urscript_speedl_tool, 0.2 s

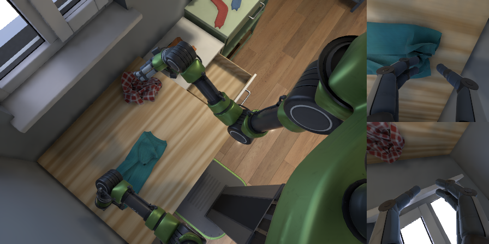R -142 795 440, -76 64 -9, -24 -41 -88, 30, tips 0 -24 146, 12 23 147, -12 23 147. L -284 1089 -35, 0 100 0, -55 0 -84, 35, tips 0 26 146, 12 -26 147, -12 -25 147. Base. Camera 1918, 3 96 28, 100 -3 0

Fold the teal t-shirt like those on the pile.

speedl(in_tool([0.000, 0.000, 0.000, 0.00, 0.00, 0.00]), a=5) # right
rq_move(195) # right
set_thumb([0.000, 0.000, 0.000]) # right
set_index([0.000, 0.000, 0.000]) # right
set_middle([0.000, 0.000, 0.000]) # right
speedl(in_tool([0.000, 0.014, 0.047, 0.00, 0.00, 0.00]), a=5) # left
rq_move(202) # left
set_thumb([0.000, -0.027, -0.010]) # left
set_index([0.000, 0.016, -0.005]) # left
set_middle([0.000, 0.021, -0.005]) # left
set_base([0.000, 0.000, 0.00])
